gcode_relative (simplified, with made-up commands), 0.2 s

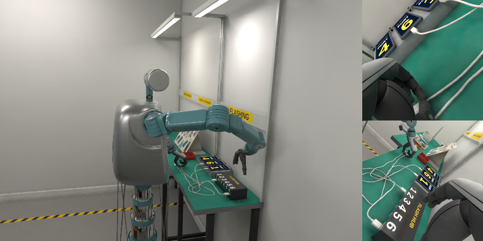R 488 -231 211, 0 12 -99, 1 99 12, 96, tips 15 -12 123, 21 106 124, 4 106 125. L 316 344 2, 0 0 -100, -100 5 0, 0, tips 18 -38 106, 19 -52 108, 7 -44 71. Base. Camera -133 -1401 706, 24 95 -19, 97 -24 2

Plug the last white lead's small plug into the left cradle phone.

T2 G91 G1 X4.6 Y1.9 Z12.1 A-0.2 B0.3 C-7.2 S0.5
T2 M100 (thumb) -0.2 -1.6 -0.7
T2 M100 (index) 0.1 0.9 -0.9
T2 M100 (middle) 0.1 -0.1 -2.6
